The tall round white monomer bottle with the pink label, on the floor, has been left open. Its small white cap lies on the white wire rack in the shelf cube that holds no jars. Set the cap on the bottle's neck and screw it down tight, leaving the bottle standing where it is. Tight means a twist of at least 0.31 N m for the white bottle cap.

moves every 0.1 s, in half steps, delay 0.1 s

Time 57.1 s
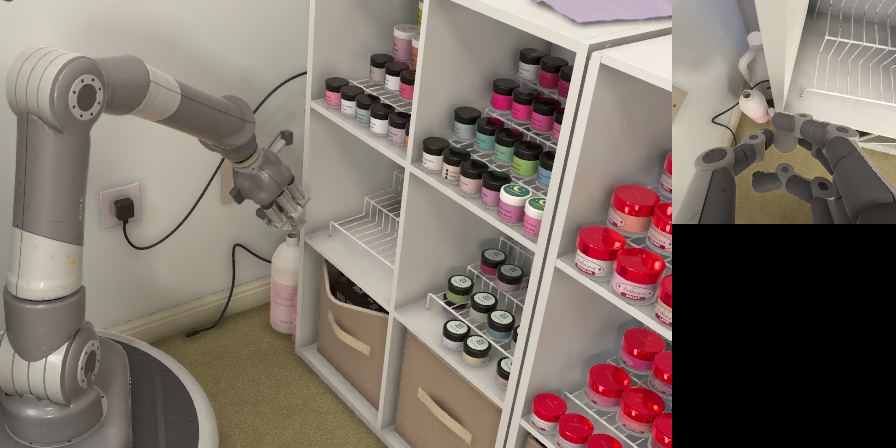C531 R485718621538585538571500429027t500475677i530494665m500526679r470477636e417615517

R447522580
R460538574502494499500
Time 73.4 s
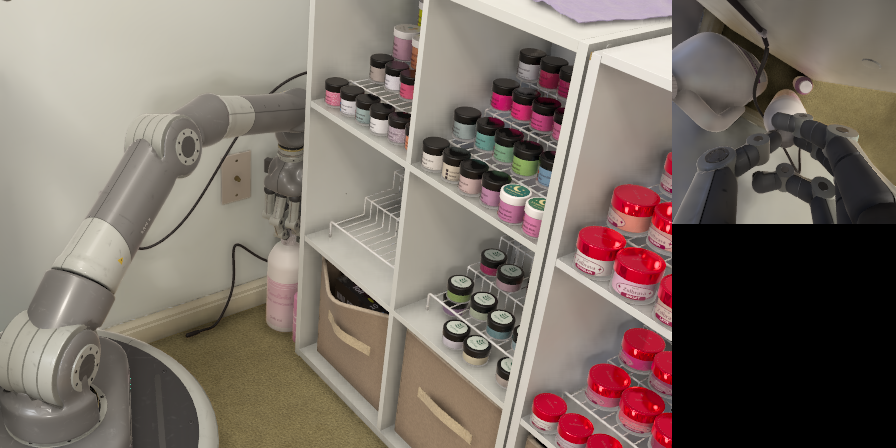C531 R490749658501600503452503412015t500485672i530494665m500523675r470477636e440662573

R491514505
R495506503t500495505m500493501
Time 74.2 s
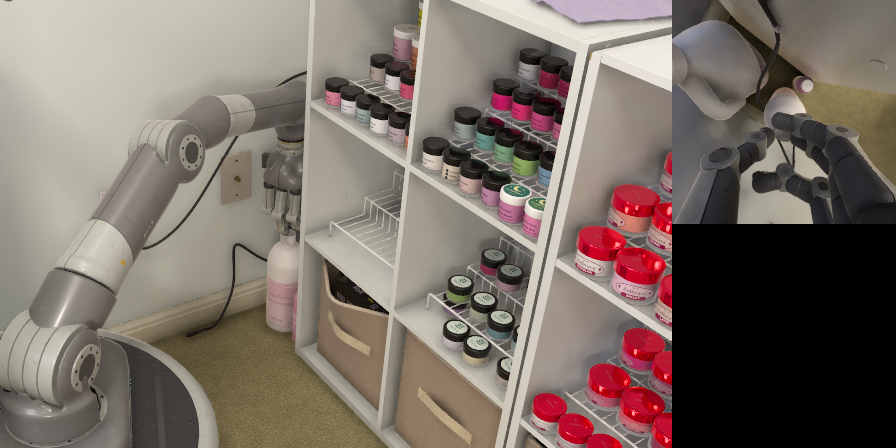C531 R489746659500600500465500406020t500475680i530494665m500519678r470477636e441665574

R500500500500460500500t500505497m500501500
R500502500t500503498
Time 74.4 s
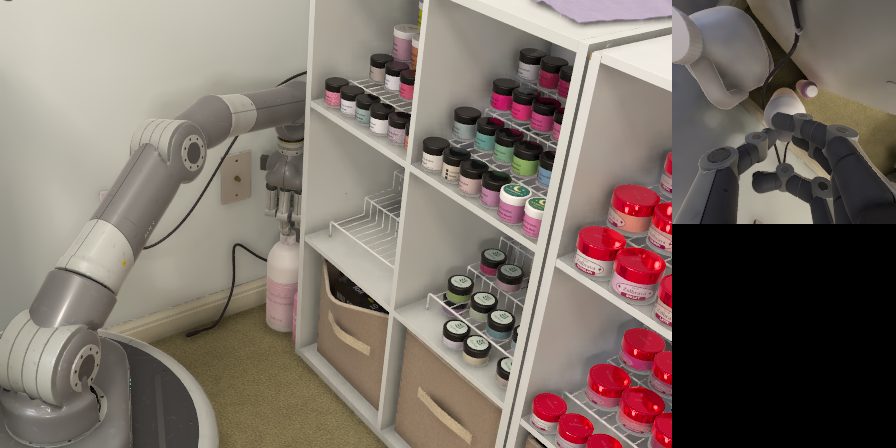C531 R490746659500600500483500401018t500479677i530494665m500521678r470477636e441664574

hold
hold
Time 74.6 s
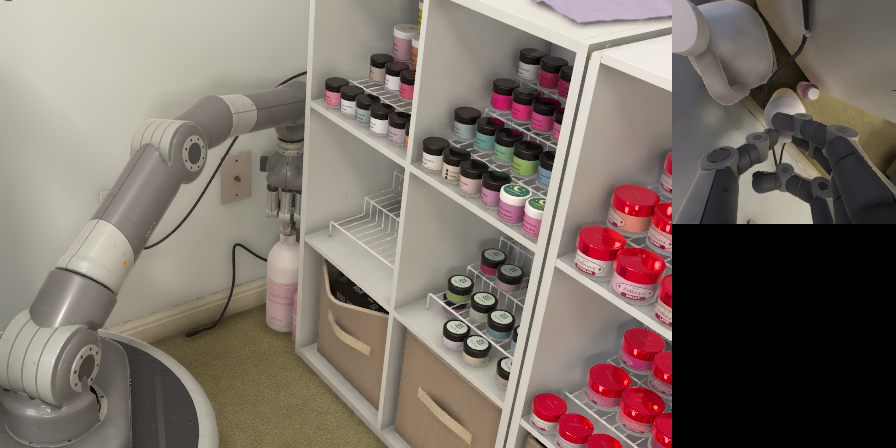C531 R489746659500600500487500401017t500481676i530494665m500521678r470477636e442664573

hold
R497514499
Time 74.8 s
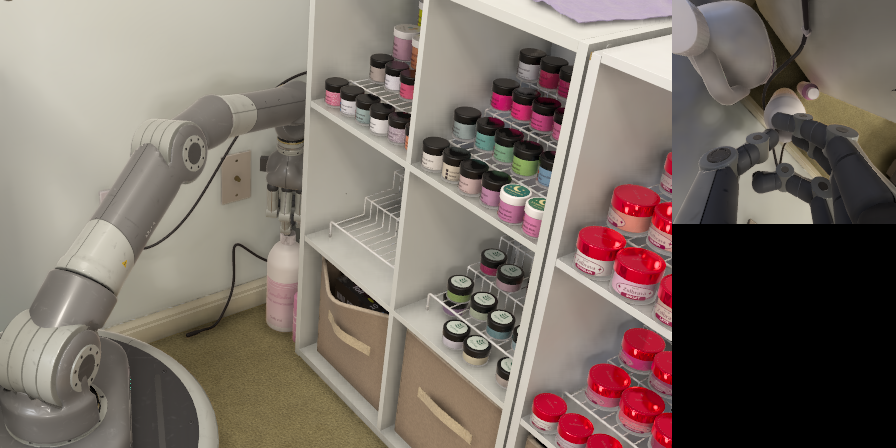C531 R489746659500600500487500401016t500481676i530494665m500521678r470477636e442664574

R496526498
R495528496
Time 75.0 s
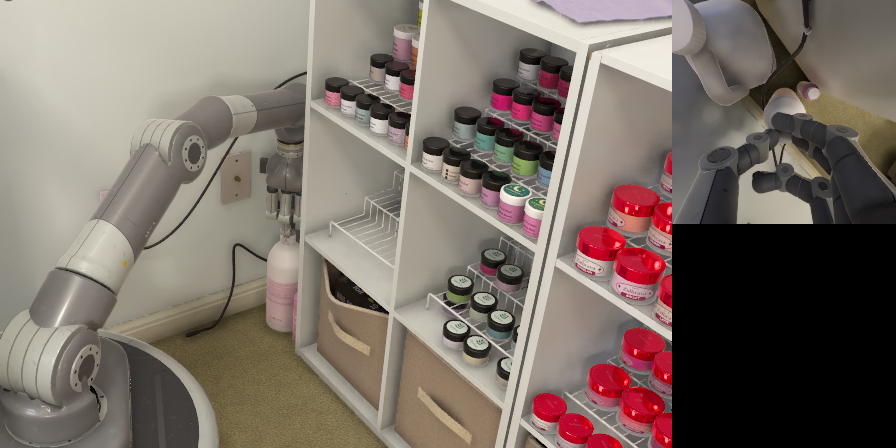C531 R489748659500600500487500401016t500481676i530494665m500520677r470477636e441664574

R497532495
R497540495m500501503
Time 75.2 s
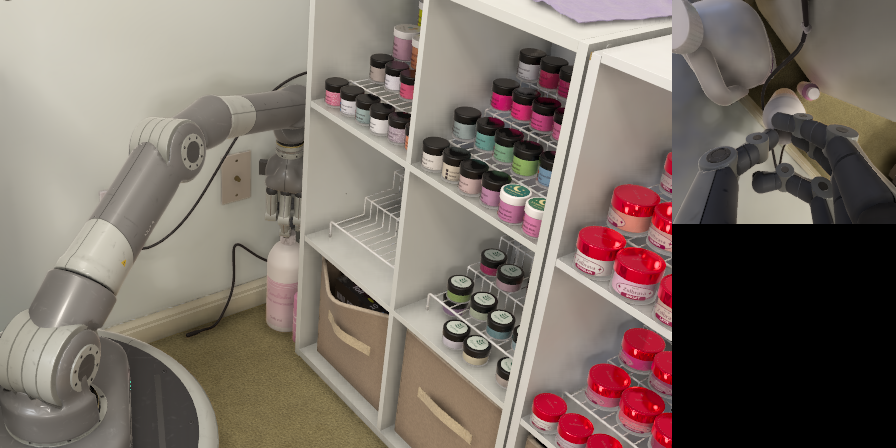C531 R489748659501600501487501401016t500480676i530494665m500520676r470477636e441663573

R497544495t500502500m500499502
R495546496t500503500m500497502
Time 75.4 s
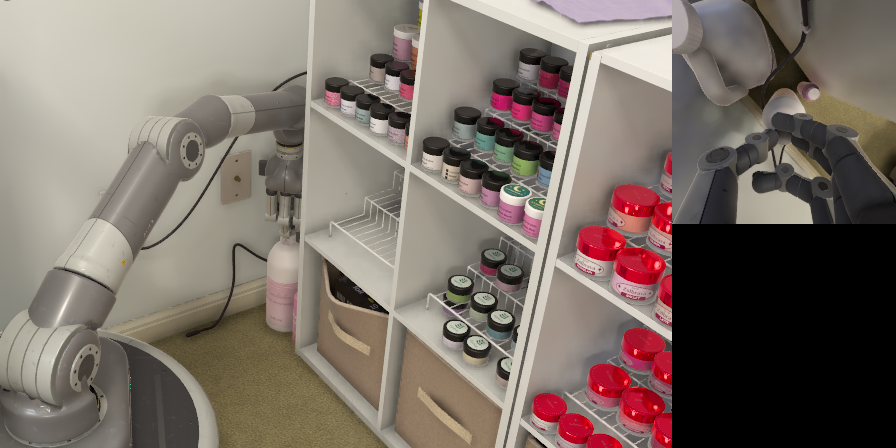C531 R489748658501600501487501401016t500480676i530494665m500519676r470477636e441663573

R495546496t500504500m500496502
Rt500505500m500494502
hold
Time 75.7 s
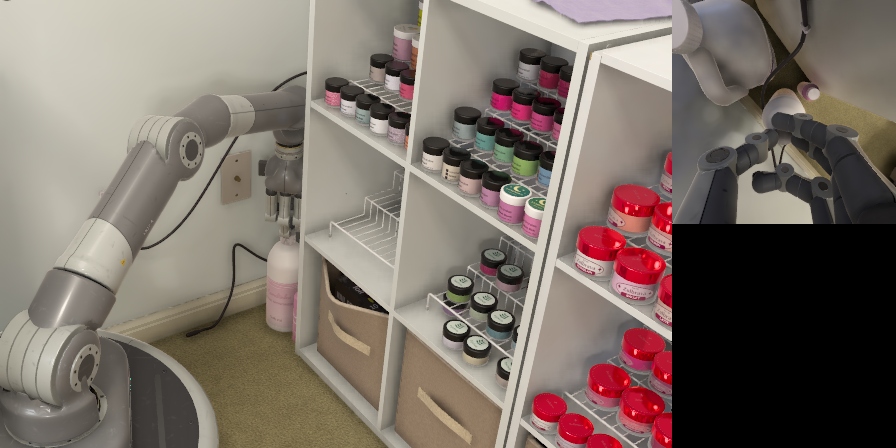C531 R489748658501600501487501401015t500480676i530494665m500519676r470477636e441663573

R495546496498502504500
R498546497498514504500
R498548497498530504500
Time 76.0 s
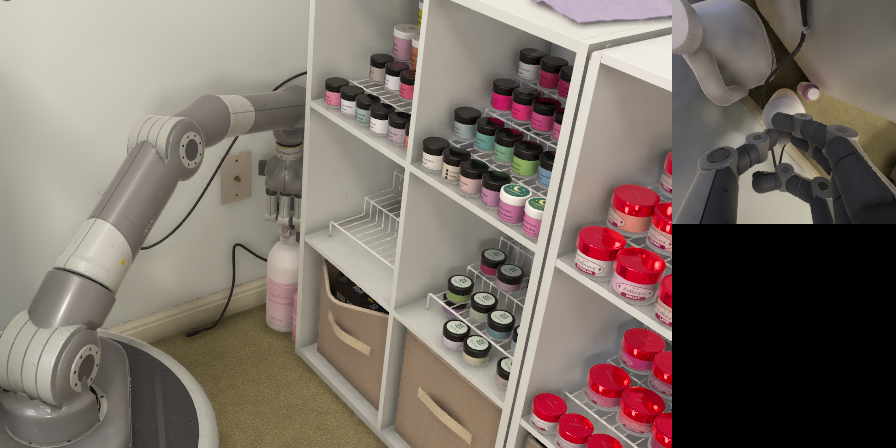C531 R489748658501600501485501401015t500480676i530494665m500519677r470477636e441663573

R498548497498536501500
R498548497498538501500
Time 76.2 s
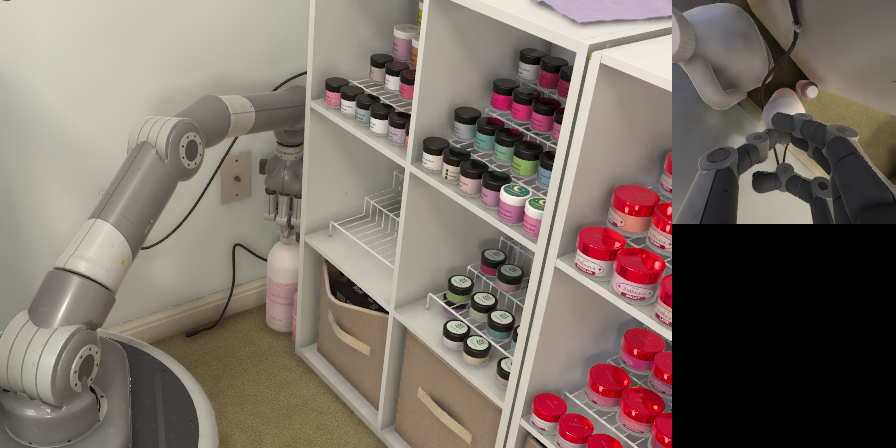C531 R489748658501600501473501404015t500480676i530494665m500519677r470477636e440663573

R498548497497540502500
R498548497497536502500
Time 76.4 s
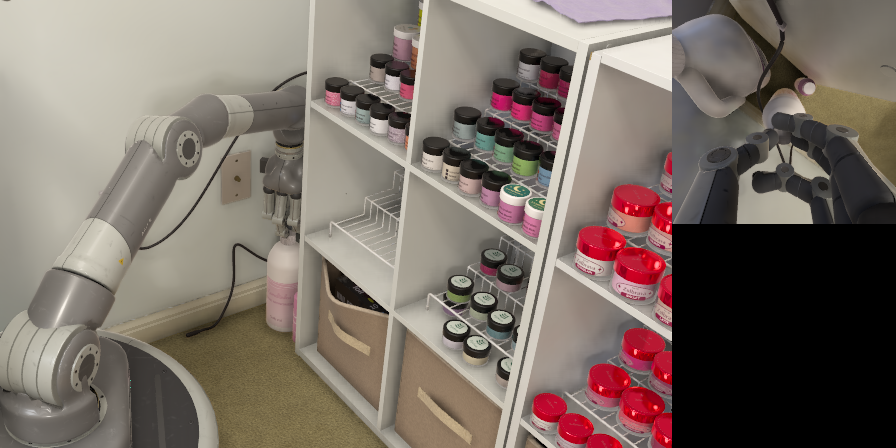C531 R489748658501600501461502408015t500480676i530494665m500519677r470477636e439663574

R498546497498522501500
R500548496498510501500
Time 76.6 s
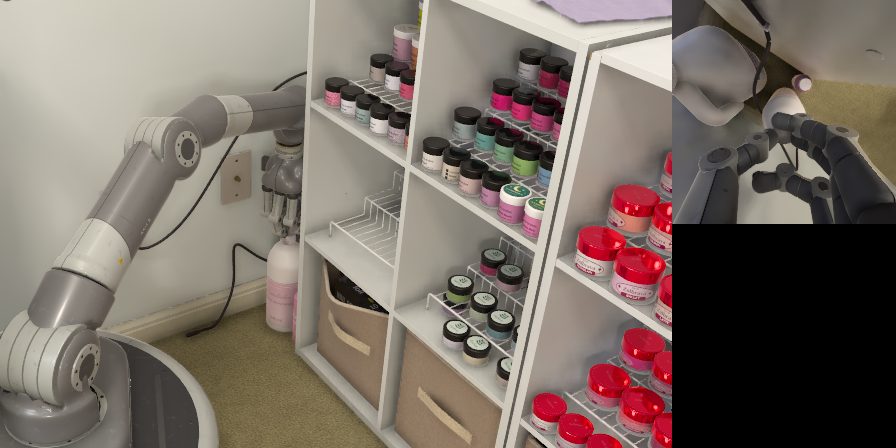C531 R489748659501600501451501413015t500480676i530494665m500519677r470477636e439663574

hold
R500548496497504502500
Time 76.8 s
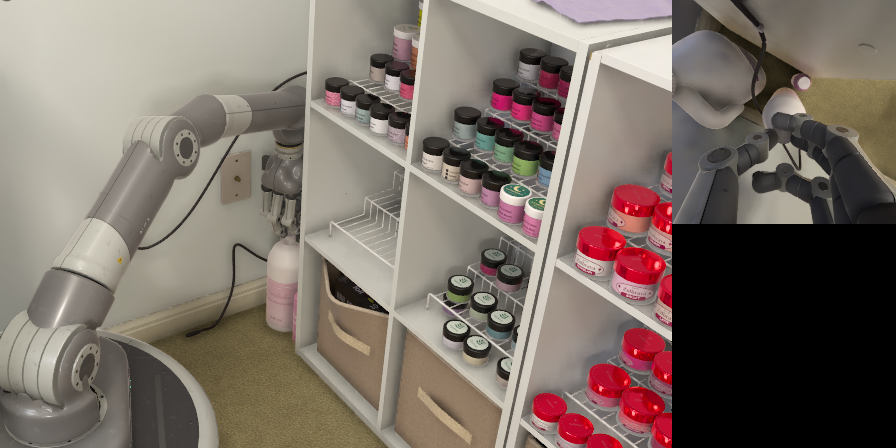C531 R489748659501600501450502414015t500480676i530494665m500519677r470477636e439663574

hold
hold
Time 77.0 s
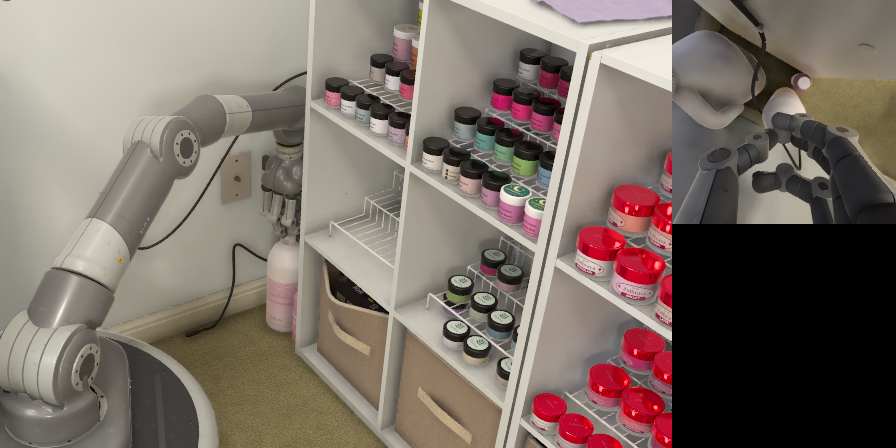C531 R489748659501600501449501414015t500480676i530494665m500519677r470477636e439663574

R501532497
R500516500
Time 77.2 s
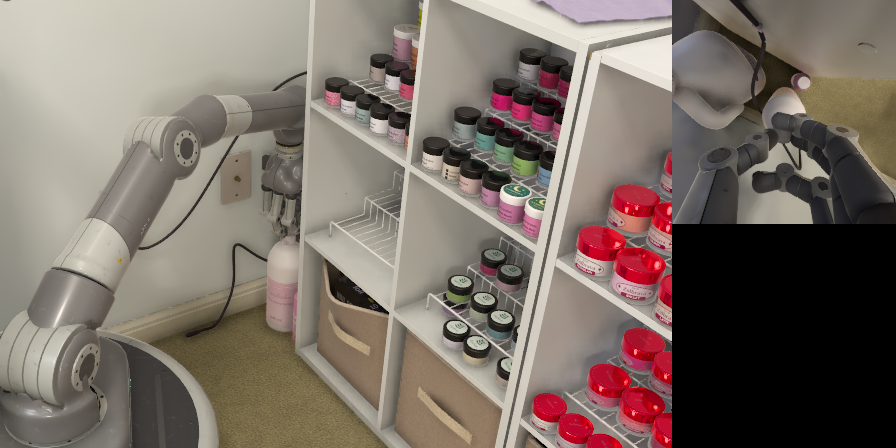C531 R489748659501600501449501414015t500480676i530494665m500518677r470477636e439663574

R501502502
R501488502t500501498m500504500
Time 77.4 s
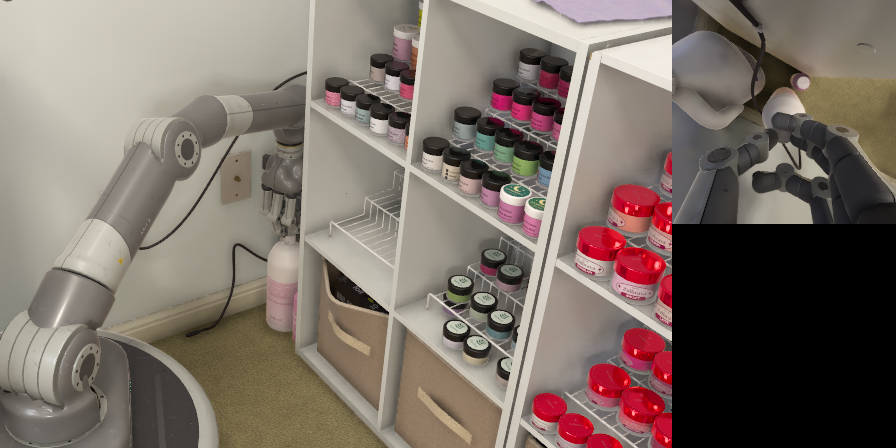C531 R489748659500600500449500414014t500481677i530494665m500518678r470477636e439664574

R500464500501496497500t500501498m500507500
R495444496501488495500t500499499m500508499
